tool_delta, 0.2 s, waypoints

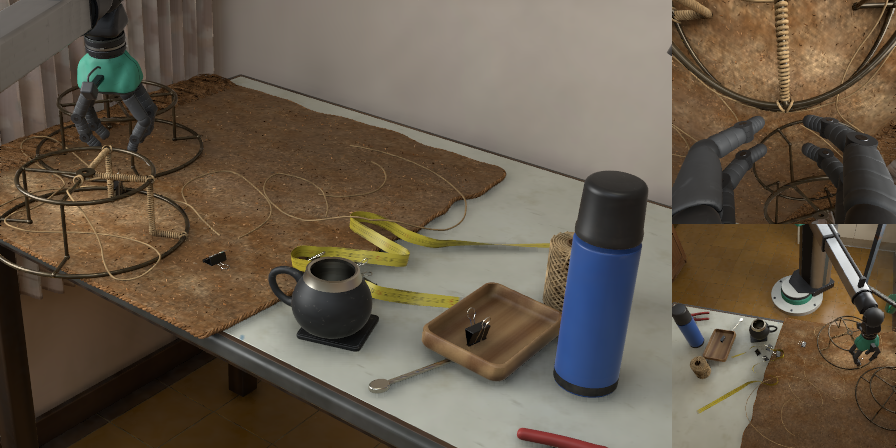R -323 634 1537, 2 99 13, -99 0 16, 42, tips 18 -29 146, 18 29 146, -18 29 146, -18 -29 147. Camera 735, 1 45 89, 100 -3 0

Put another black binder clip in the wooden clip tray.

R504500528500499500501t500500500i500500500m500500500r500500499
